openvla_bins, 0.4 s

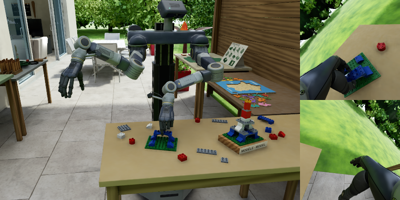R -350 -40 1112, -1 94 33, -29 32 -90, 96, tips 15 -12 123, 21 106 124, 4 106 125, -13 107 122, -28 104 102. L 69 168 1253, 0 94 34, 18 -33 93, 15, tips 15 -26 124, 15 -67 125, 6 -45 63, -10 -43 56, -22 -42 51. Base. Camera 632, 0 -94 -33

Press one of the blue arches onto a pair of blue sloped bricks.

128 128 128 128 128 128 255 128 128 128 128 128 128 128 128 128 128 128 128 128 128 128 127 131 129 128 128 128 0 128 128 128 128 128 128 128 128 128 128 128 128 128 128 128 128 128 128
